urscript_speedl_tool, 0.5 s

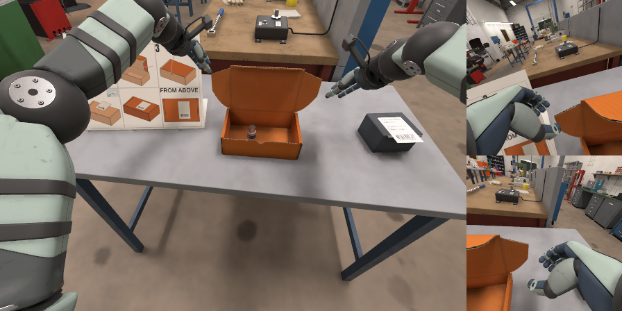R 268 308 518, -49 81 32, 65 9 75, 34, tips 12 16 104, 18 62 105, 3 63 105, -10 63 102. L -74 279 606, 49 86 14, 23 3 -97, 34, tips 13 -16 104, 18 -62 105, 3 -63 105, -10 -63 102. Base. Camera 495, 0 73 68, 100 0 0

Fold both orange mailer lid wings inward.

speedl(in_tool([0.074, 0.064, -0.008, 0.07, -0.16, -0.43]), a=5) # right
rq_move(148) # right
set_thumb([0.000, 0.000, 0.000]) # right
set_index([0.000, 0.000, 0.000]) # right
set_middle([0.000, 0.000, 0.000]) # right
set_ring([0.000, 0.000, 0.000]) # right
speedl(in_tool([0.000, -0.002, 0.000, -0.01, 0.00, -0.01]), a=5) # left
rq_move(147) # left
set_thumb([0.000, 0.000, 0.000]) # left
set_index([0.000, 0.000, 0.000]) # left
set_middle([0.000, 0.000, 0.000]) # left
set_ring([0.000, 0.000, 0.000]) # left
set_base([0.000, 0.000, 0.000])
